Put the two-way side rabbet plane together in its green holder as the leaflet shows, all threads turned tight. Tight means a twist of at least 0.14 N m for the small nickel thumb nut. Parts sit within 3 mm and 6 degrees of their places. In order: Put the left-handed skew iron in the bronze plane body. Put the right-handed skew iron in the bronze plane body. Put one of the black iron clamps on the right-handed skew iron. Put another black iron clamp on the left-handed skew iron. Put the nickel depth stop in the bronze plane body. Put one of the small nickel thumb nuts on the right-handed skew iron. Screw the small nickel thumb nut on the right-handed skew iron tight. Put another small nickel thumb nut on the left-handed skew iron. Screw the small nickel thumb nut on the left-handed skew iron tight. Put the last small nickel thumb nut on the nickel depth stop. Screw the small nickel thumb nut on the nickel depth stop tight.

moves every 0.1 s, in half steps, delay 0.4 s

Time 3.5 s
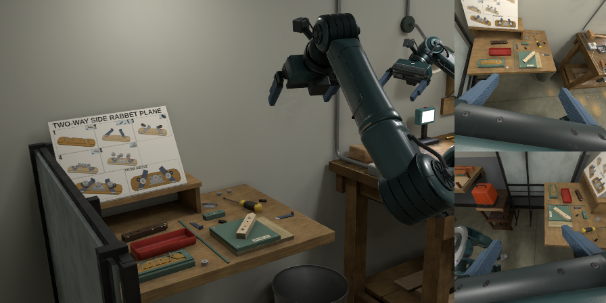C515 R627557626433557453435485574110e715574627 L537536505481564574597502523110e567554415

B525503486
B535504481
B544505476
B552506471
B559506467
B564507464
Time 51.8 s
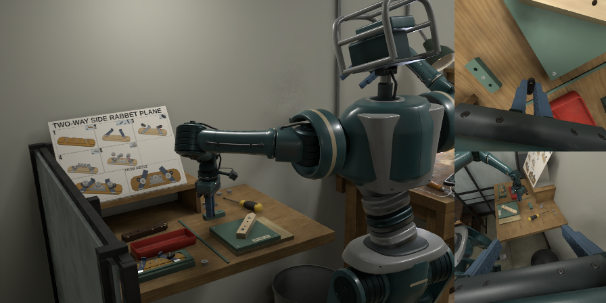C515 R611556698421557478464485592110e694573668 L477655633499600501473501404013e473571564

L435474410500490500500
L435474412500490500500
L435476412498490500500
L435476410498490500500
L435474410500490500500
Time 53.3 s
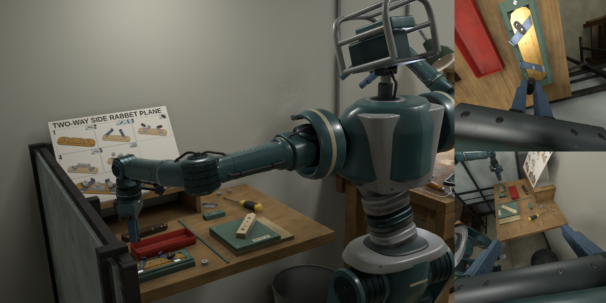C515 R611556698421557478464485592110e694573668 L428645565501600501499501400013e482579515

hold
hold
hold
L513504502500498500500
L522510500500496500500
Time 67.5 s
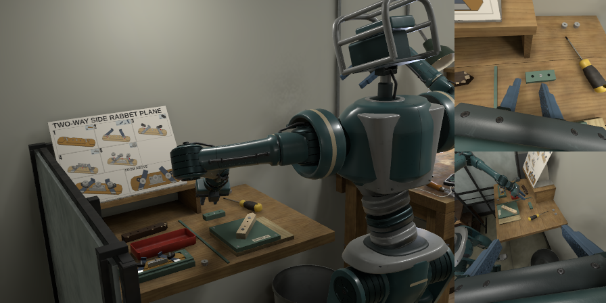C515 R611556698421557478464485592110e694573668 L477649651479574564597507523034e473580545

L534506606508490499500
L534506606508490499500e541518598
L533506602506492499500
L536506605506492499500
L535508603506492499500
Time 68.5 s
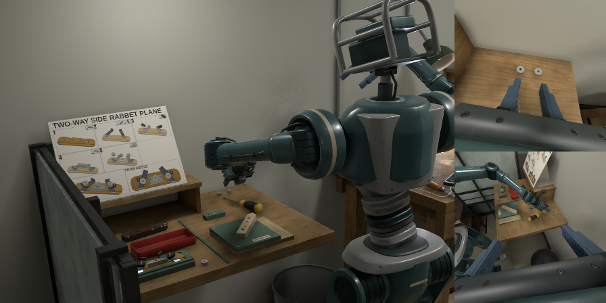C515 R611556698421557478464485592110e694573668 L496653707469567568591501541034e490592600

hold
hold
L491514516500500500497
L482528532
L477538541
L477540541
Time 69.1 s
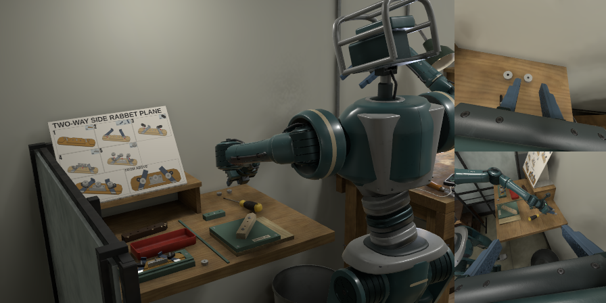C515 R611556698421557478464485592110e694573668 L498656713468565569590500543034e498595607

L487536527
L494530511
L498518502
hold
hold
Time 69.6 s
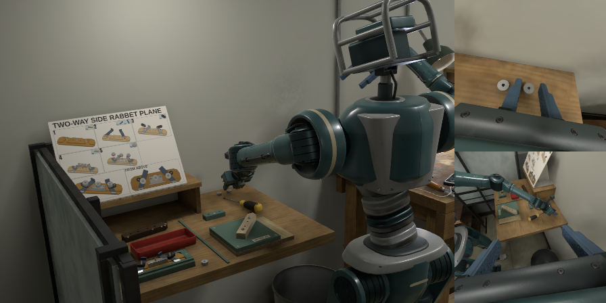C515 R611556698421557478464485592110e694573668 L493664722468565568590500543031e508600614

hold
L498498500
L498496502500500500469
hold
hold
hold
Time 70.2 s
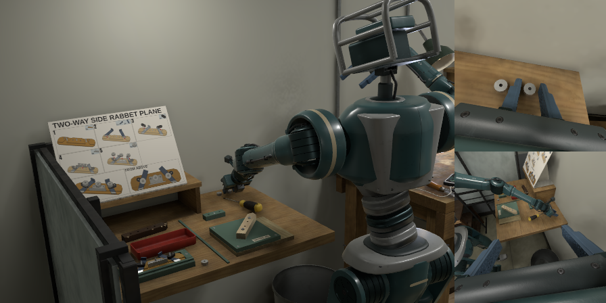C515 R611556698421557478464485592110e694573668 L492667723468565569590500543031e513602616

L500496498
L500476498
L497456492498498500500
L493446473497494496500e443460478
L488450447495488493500
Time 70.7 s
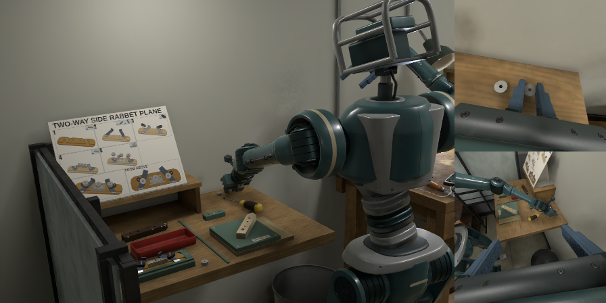C515 R611556698421557478464485592110e694573668 L492666723468565569590500543020e513602616

L479466419492480489500
L475484397490474488500
L471492385490472488500
L473494385490472488500
L472494383490470490500e448480430
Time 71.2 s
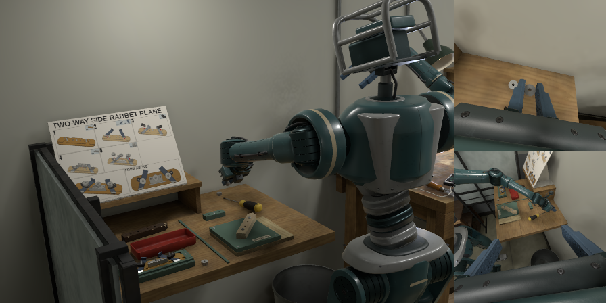C515 R611556698421557478464485592110e694573668 L491655715466568565587498549020e502595610

L473494385490468490500
L473494385490468492500
L472494383491468494500
L470496382491466494500
L470496382491466494500
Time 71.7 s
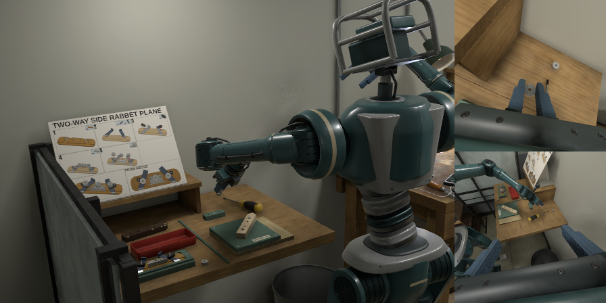C515 R611556698421557478464485592110e694573668 L483653685458577549571495570020e484590592

L470496382491464496500
L468496384492462499500e484484434
L466498382492460501500
L466498380492458501500
L466500382492458503500
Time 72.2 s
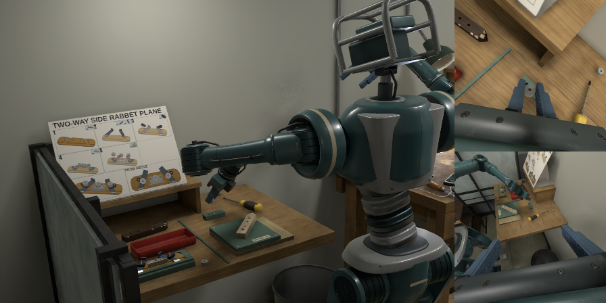C515 R611556698421557478464485592110e694573668 L476651654452582529548497588020e476587573

L464502385493456505500
L460502383494454509500
L460502385494454513500
L460504385495454517500
L460502385495454519500
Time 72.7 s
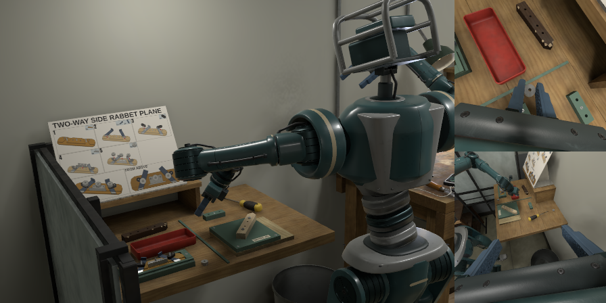C515 R611556698421557478464485592110e694573668 L467650623444582505512503599020e473584555

L460502385498456521500
L463502391498458523500
L471510418497468519500
L483518450498482513500
L492514477499492506500
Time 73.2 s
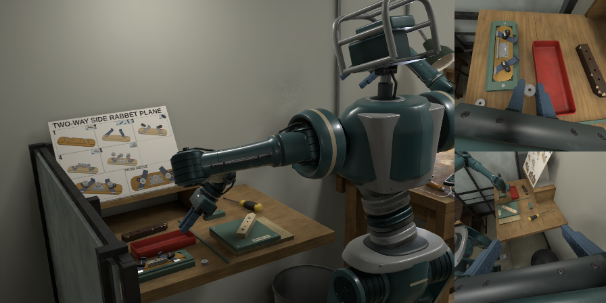C515 R611556698421557478464485592110e694573668 L457650592437574476469505595020e474582539

L497504492
hold
hold
L491506496502500500500
L482512489
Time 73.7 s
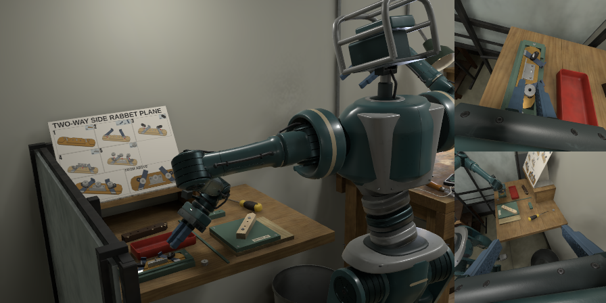C515 R611556698421557478464485592110e694573668 L451653576434565462450501587020e475581532

L484514491
L493514495
L500514498
L502514500
L500510502
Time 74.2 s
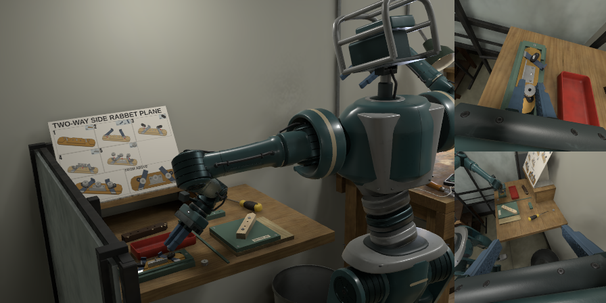C515 R611556698421557478464485592110e694573668 L449655574435566462450500587020e476581531

hold
hold
L502502502502502498510
hold
L500500500500500500500
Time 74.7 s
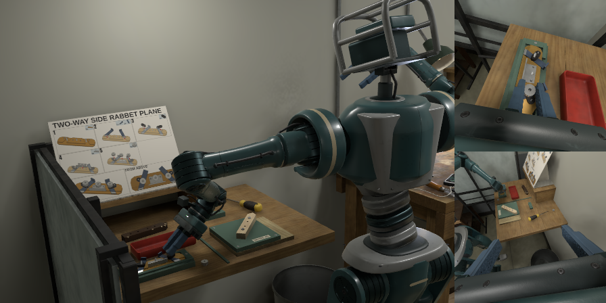C515 R611556698421557478464485592110e694573668 L448657574434565462450500587020e476582532

hold
hold
hold
L500482500502498500500
L500464500504496499500
L500460500514492497500
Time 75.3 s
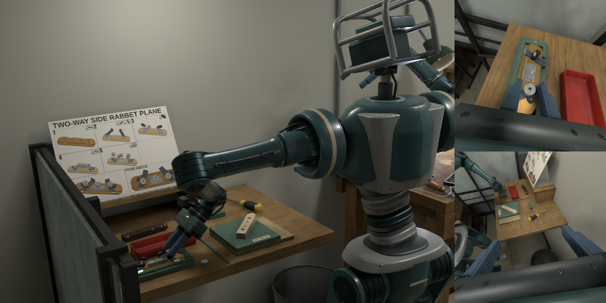C515 R611556698421557478464485592110e694573668 L449658574435566463451500587030e476582532

L500470500523484494500
L500488500535472490500
L502502500542462486500
L502510502549454481500
L502514502551448478500
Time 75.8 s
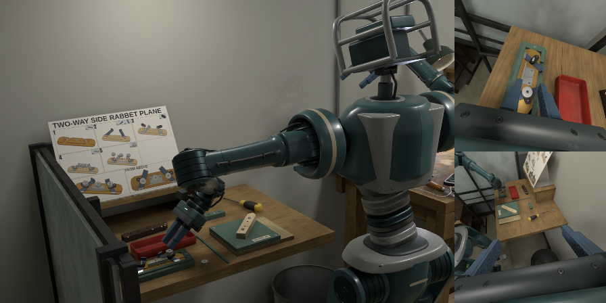C515 R611556698421557478464485592110e694573668 L449651574437569465447495584030e476579528

L502514502546444475500e514492467
L505512503542442474500e513496471
L505512503539438470500e510496478
L504510501535438469500e507496482
L504510501529444468500e506500489
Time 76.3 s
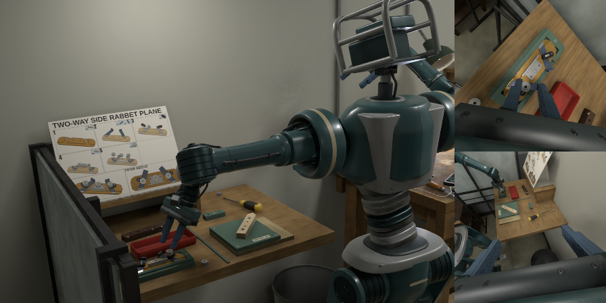C515 R611556698421557478464485592110e694573668 L449652574462590478416477550030e480574519

L505508503521452472500e503502493
L504504501511472484500
hold
L500500500500500500500
hold
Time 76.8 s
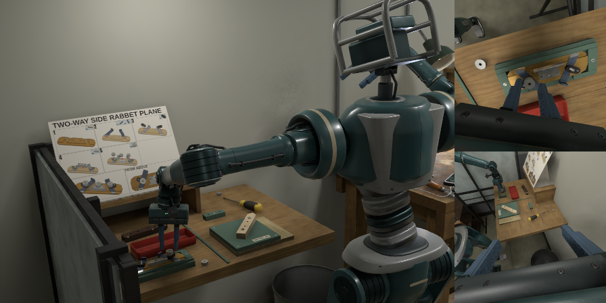C515 R611556698421557478464485592110e694573668 L450655575495600497400495492030e483573514

hold
L500508500
L500514500
L498518500
L498518498
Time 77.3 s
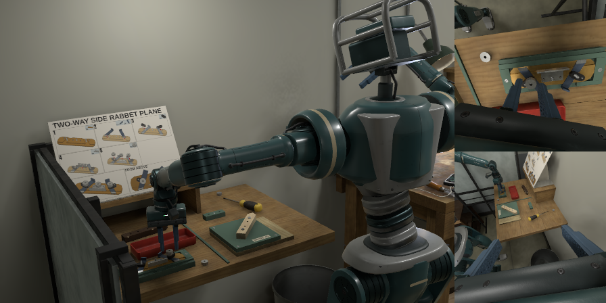C515 R611556698421557478464485592110e694573668 L450656575500600500401500484030e483574513

L500512498
hold
hold
L500500500500500500470
hold
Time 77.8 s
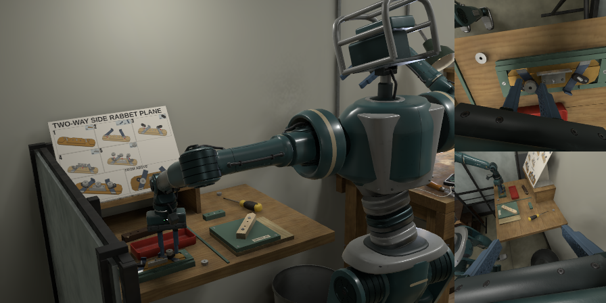C515 R611556698421557478464485592110e694573668 L450659575500600500401500484030e482574515

hold
hold
L500500500500508500500
L500500500500546500500
L500500500500588500500
L500500500500608500500
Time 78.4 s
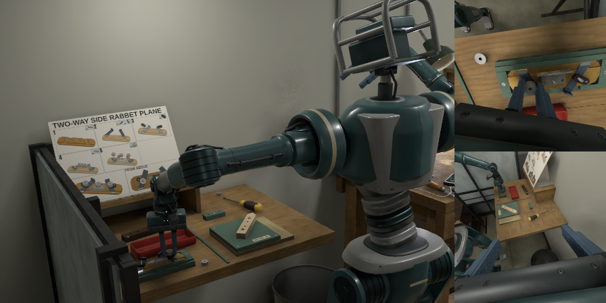C515 R611556698421557478464485592110e694573668 L450659575500600500401500484020e482574515

L500500500500612500500
L500500500500612498500
L500500500500612498500
L500500500500612500500
Re500500502 L500500500500612500500e502506498
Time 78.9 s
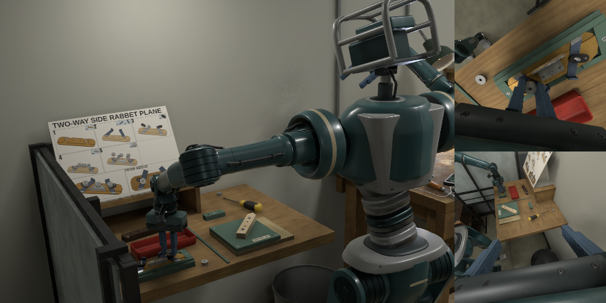C515 R611556698421557478464485592110e694573668 L450659575500600500407500537020e482574515

L500500500500612498500
L500500500500612498500
L500500500500614500500
L500500500502614500500
L500500500500612498500
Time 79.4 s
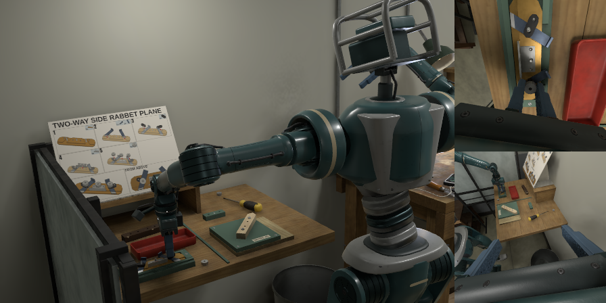C515 R611556698421557478464485592110e694573668 L450660575500600500484500599020e482574515

L500500502500612500500
L500500502500612500500
L500500502500614500500
Re500500502 L500500502500614498500e500506498
L500500502500614498500
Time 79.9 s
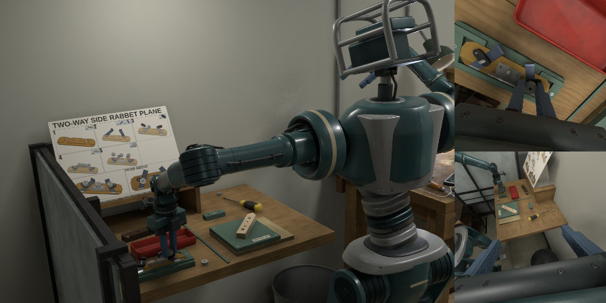C515 R611556698421557478464485592110e694573668 L450660575500600500577500564020e482574515

L500500500500614500500
L502500500500612500500
L502500500500612498500
L502498502500614498500
L502498502500612498500
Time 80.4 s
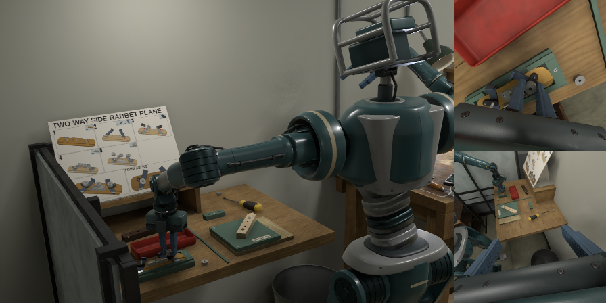C515 R611556698421557478464485592110e694573668 L450660575500600500594500465020e482574515

L502498502500612498500
L502498500500612500500
L502498500500612500500
L502498500500612498500
L502498500500604498500
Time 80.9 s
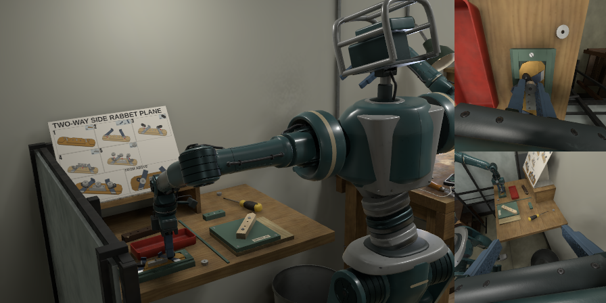C515 R611556698421557478464485592110e694573668 L450660575500600500518500402020e482573515

L502498500500566500500
L500498500500526500500
hold
hold
hold
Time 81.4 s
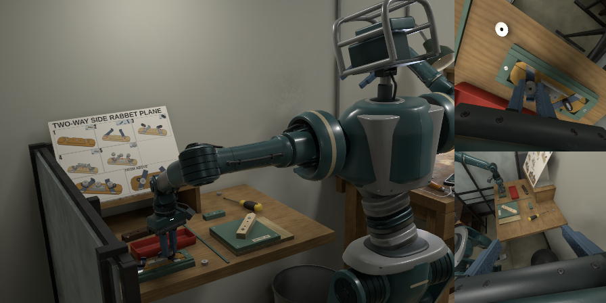C515 R611556698421557478464485592110e694573668 L450660575500600500426500433020e482573515

hold
L502498500
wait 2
L502496500500456500510
L502496500498412500508
L500498500498394500500
L500502500500394500500
L500500500500394500500
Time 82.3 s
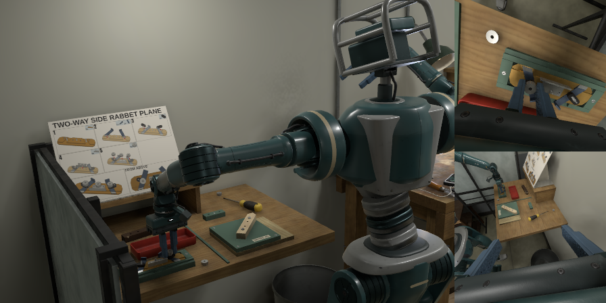C515 R611556698421557478464485592110e694573668 L450660575500600500419500442020e482573515

L500500500500396500500
L500500500500394500500
L500500500500394500500
L500500500500396500500
L500500500500394500500
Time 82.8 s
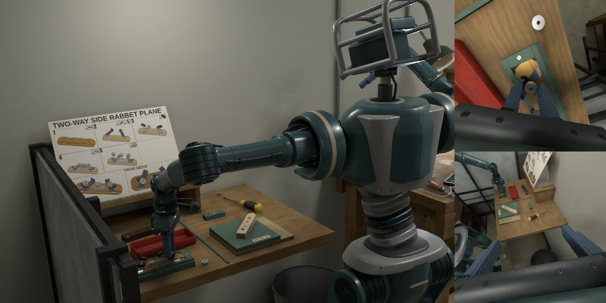C515 R611556698421557478464485592110e694573668 L450659575500600500495500400028e482572515

L500500500500392500500e499506496
L500500500500394502500
L500500500500394502500
L500500498498394500500
L500500500500394500500
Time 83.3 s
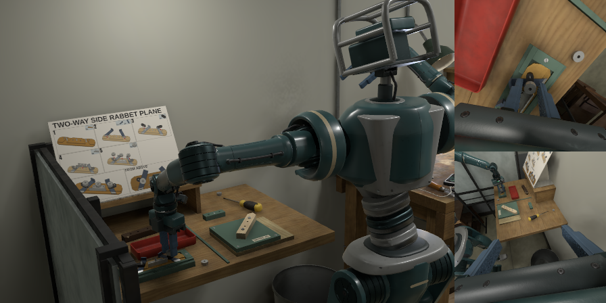C515 R611556698421557478464485592110e694573668 L450659575500600500580500439028e482572516

L500500502500396500500
L500500500500394500500
L500500500500394500500
L500500500500394500500
L500500500498392500500
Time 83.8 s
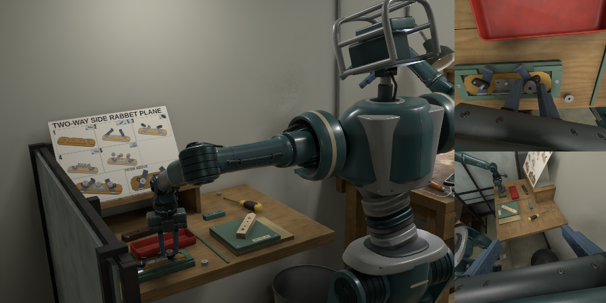C515 R611556698421557478464485592110e694573668 L450659575500600500595500533028e482572515

L500500500498394500500e499506496
L500500500500394500500
L500500500500394502500
L500500498498394500500
L500500500500394500500
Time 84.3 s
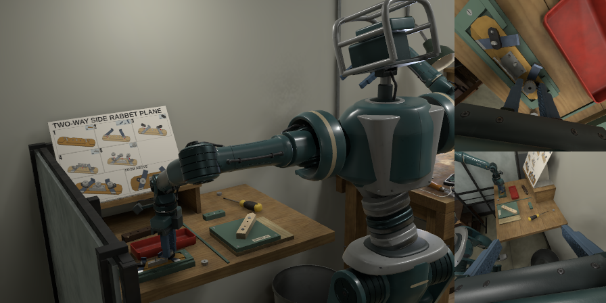C515 R611556698421557478464485592110e694573668 L450659575500600500526500597028e482572515

L500500502500392500500
L500500500500394500500
L500500500500394500500
L500500500500394500500
L500500500498404500472
